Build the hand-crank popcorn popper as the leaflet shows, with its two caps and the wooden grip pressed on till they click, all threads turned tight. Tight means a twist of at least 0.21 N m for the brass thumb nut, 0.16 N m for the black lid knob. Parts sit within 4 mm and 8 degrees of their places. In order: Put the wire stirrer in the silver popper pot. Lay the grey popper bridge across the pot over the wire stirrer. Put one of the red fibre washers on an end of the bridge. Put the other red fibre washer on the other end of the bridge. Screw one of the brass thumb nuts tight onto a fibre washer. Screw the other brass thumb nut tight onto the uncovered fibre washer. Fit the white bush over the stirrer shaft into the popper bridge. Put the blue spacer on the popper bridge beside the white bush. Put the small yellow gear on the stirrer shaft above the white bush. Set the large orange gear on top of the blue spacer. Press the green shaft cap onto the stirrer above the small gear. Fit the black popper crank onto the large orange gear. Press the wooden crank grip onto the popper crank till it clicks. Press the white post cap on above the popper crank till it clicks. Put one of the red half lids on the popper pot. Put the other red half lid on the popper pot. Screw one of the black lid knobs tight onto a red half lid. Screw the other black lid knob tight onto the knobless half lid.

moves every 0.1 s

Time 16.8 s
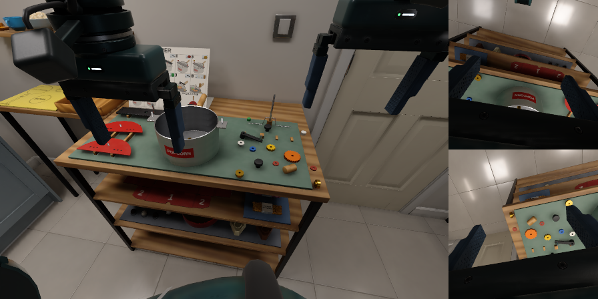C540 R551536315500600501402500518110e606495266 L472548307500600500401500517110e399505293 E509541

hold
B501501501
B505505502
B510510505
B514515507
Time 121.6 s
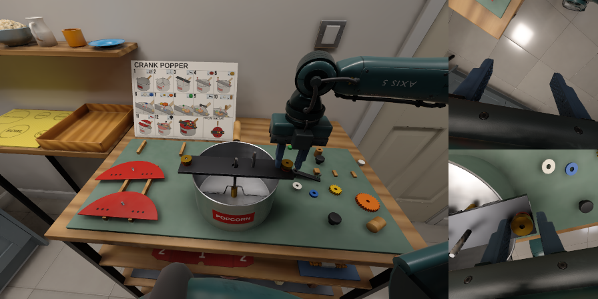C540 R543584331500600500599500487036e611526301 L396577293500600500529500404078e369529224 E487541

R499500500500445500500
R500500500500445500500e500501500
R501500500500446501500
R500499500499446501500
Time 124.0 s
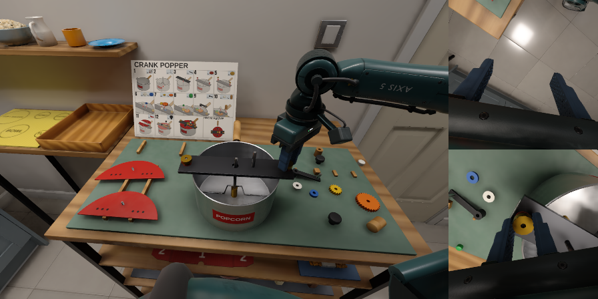C540 R543583331500600500421500438025e611532302 L396577293500600500529500404078e369529224 E487541

hold
R500500500500512500500
R500500500500534500500e500495499
R500500500500550499500
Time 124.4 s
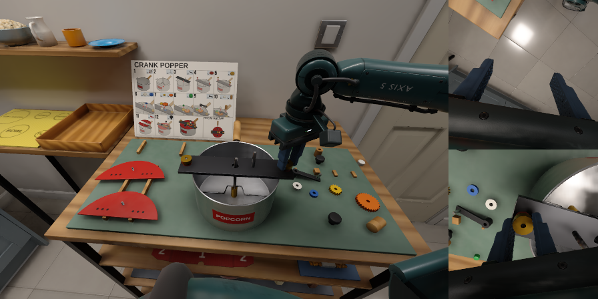C540 R543583331500600500405500468025e611531302 L396577294500600500529500404078e369529224 E487541

R500500500500555499500
R501500500500555499500
R501500500500554499500e500496499
R501500500500554499500
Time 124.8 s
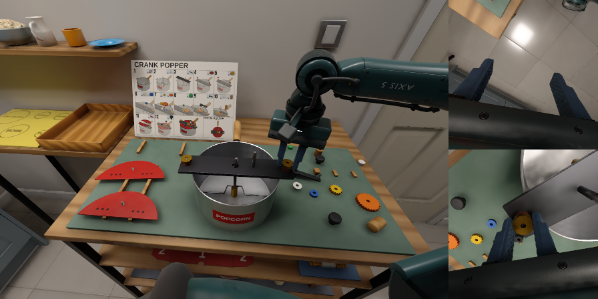C540 R543583331500600500408500539025e611530302 L396577293500600500529500404078e369529224 E487541

R501500500500555499500
R501500500500555499500
R501500500500555499500e499495500
R501500500500555499500
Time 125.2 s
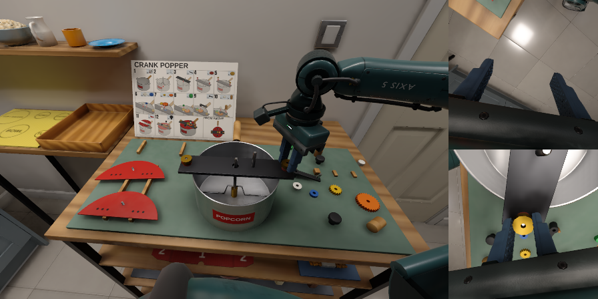C540 R543583331499600500468499595025e611529302 L396577294500600500529500404078e369529224 E487541

R501500500500555499500
R501500500499555499500e499496500
R501500500499555499500
R501500500499555499500
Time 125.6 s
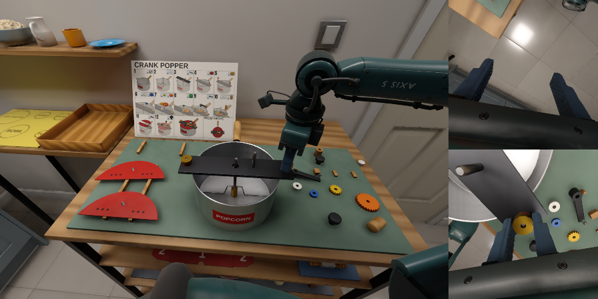C540 R543583331499600500557500582025e611528302 L396577293500600500529500404078e369529224 E487541

R501500500500555499500e498495500
R501500500500555499500
R501500500500555499500
R501500500500554499500
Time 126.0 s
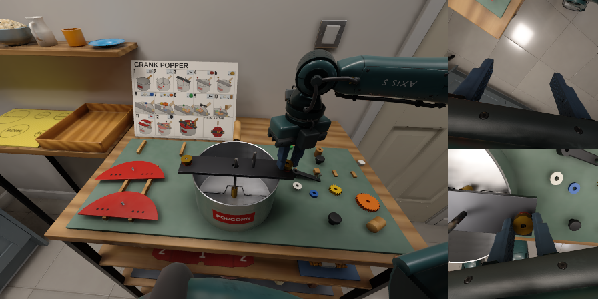C540 R543583331500600501597500523025e611527301 L396577293500600500529500404078e369529224 E487541

R501500500500555499500e499493499
R501500500499555499500
R501500500499555499500
R501500500500555499500
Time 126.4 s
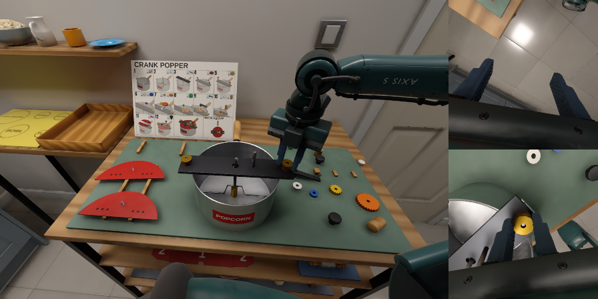C540 R543583331499600500576500435025e611525301 L396577293500600500529500404078e369529224 E487541

R501500500500555499500
R501500500500554499500e499494499
R501500500500555499500
R501500500500543499500
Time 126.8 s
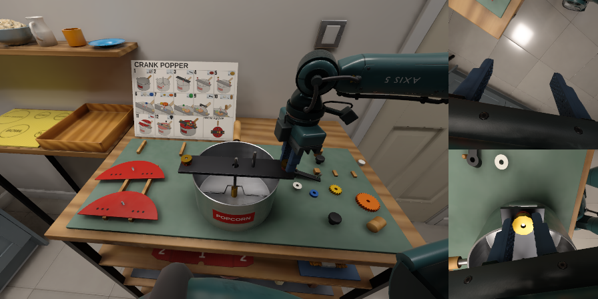C540 R543583331499600500505500400025e611523301 L396577293500600500529500404078e369529224 E487541

R501500500500520499500
hold
hold
R501500500499500499511
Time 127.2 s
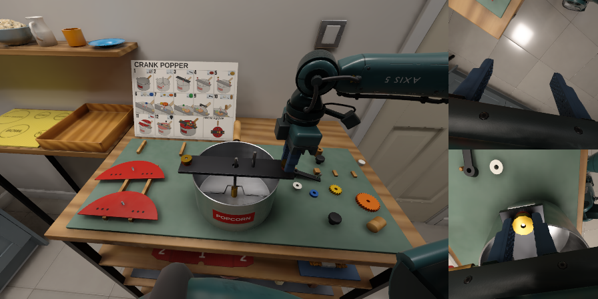C540 R543583331499600500495500400025e611523300 L396577293500600500529500404078e369529224 E487541

hold
hold
hold
R499500500500495500500
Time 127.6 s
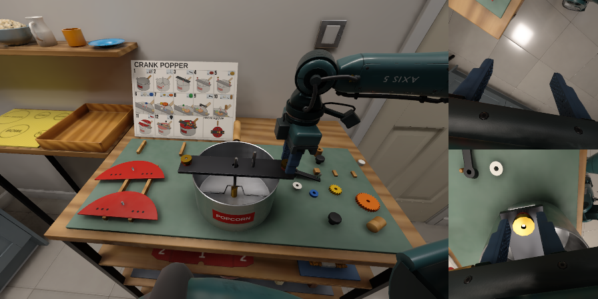C540 R543583331500600500495500400036e610523301 L396577293500600500529500404078e369529224 E487541

R500500500500476500500
R500500500500456500500e501501500
R500500500500447501500
R500500500500446501500
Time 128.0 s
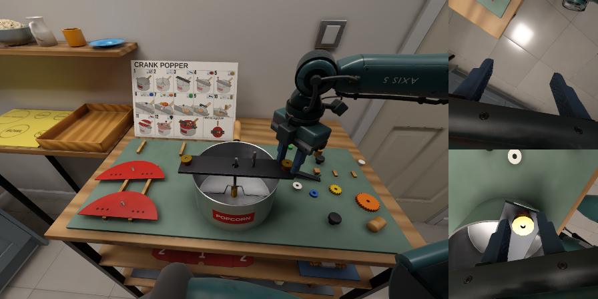C540 R543583331500600500557500418036e611524301 L396577293500600500529500404078e369529224 E487541

R500500500500446500500
R500500500500445500500e499501501
R500500500500445500500
R500500500500445501500
